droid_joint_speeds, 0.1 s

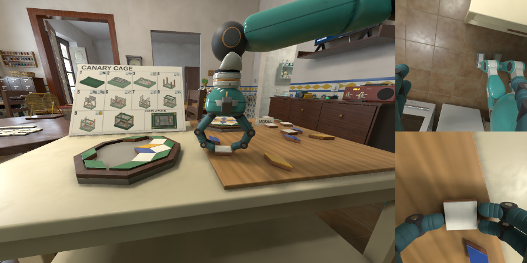R joints 109 72 -85 115 92 -76 2, 471 -194 18, 0 0 -100, 42 91 0, 38, tips 0 -28 129, 12 27 131, -12 27 131. L joints 146 119 -79 131 -53 112 -40, 289 357 268, 0 0 -100, 0 -100 0, 126, tips 0 75 145, 12 -74 147, -12 -74 147. Torso joints 369. Base. Head -19 16. Camera 182 -30 158, 91 -31 -27, -32 -95 0

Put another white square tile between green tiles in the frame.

[0.00, 0.00, 0.00, 0.00, 0.00, 0.00, 0.00, 0.71, 0.000, 0.035, 0.000, 0.000, -0.026, 0.000, 0.000, -0.026, 0.000, 0.00, 0.00, 0.00, 0.00, 0.00, 0.00, 0.00, 0.00, 0.000, 0.000, 0.000, 0.000, 0.000, 0.000, 0.000, 0.000, 0.000, 0.000, 0.000, 0.000, 0.00, 0.00, 0.00]
